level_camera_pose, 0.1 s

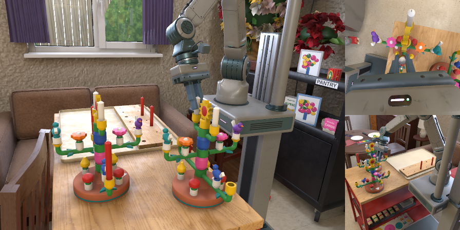R 84 226 767, 26 91 -32, -78 1 -62, 15. Base. Camera 493, 1 32 95, 100 -4 0
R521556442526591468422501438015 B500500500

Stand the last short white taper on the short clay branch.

R521557442526591468422501438030
